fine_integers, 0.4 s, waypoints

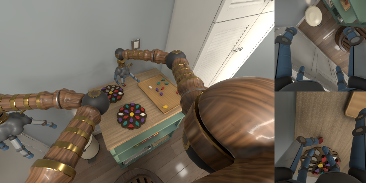R 815 -336 46, 0 0 -100, -85 53 1, 24, tips 0 -21 178, 143 0 160, 0 23 179, -47 0 186. L 604 328 119, 0 0 -100, 0 -100 0, 195, tips 0 110 179, 110 0 179, 0 -110 179, -110 0 179. Base. Head -32 46. Camera 107 -45 709, 59 -37 -72, -53 -85 0
81466,-33553,4629,15219,-27464,-84,2389,0,-2080,17813,14333,2,15992,11,2270,17901,-4728,2,18551,60420,32821,11949,-31393,4,30,19540,0,10970,17885,10981,2,17880,0,-10981,17880,-10984,0,17878,0,0,0,-5575,8021

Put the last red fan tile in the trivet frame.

81871,-33767,4550,15941,-27075,-47,2460,0,-2198,17944,14665,2,15688,11,2233,17885,-14439,2,15877,60420,32824,11945,-31396,4,33,19540,0,10970,17885,10981,2,17879,0,-10982,17880,-10984,0,17878,-3,-2,1,-5579,8021
